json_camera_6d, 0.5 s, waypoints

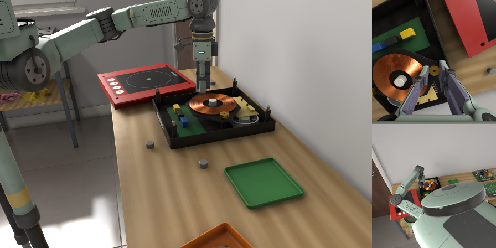R 54 -124 958, 3 87 49, 11 -49 86, 22. Base. Camera 441, -3 -87 -50
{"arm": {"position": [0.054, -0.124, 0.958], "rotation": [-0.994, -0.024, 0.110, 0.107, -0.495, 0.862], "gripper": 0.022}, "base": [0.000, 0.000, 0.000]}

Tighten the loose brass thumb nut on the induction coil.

{"arm": {"position": [0.054, -0.123, 0.958], "rotation": [-0.999, 0.011, 0.034, 0.024, -0.495, 0.869], "gripper": 0.032}, "base": [0.000, 0.000, 0.000]}
